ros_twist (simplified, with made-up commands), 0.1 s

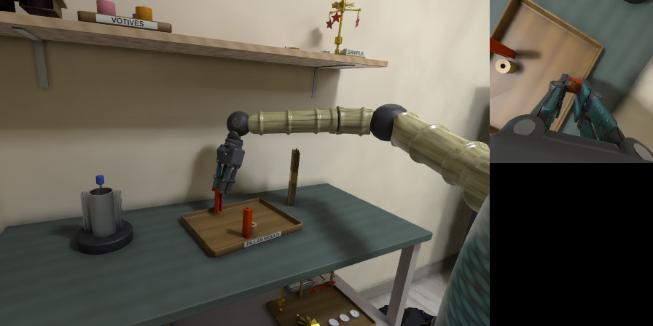R 852 -263 107, 1 30 -95, 100 -4 0, 20. Base. Camera 205 369 453, 63 -73 -27, -74 -67 5

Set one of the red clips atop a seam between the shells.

twist: {linear: {x: 0.003, y: 0.055, z: 0.098}, angular: {x: 0.01, y: 0.00, z: -0.23}}
gripper: {position: 0.009}
cmd_vel: {linear: {x: 0.000, y: 0.000}, angular: {z: 0.00}}
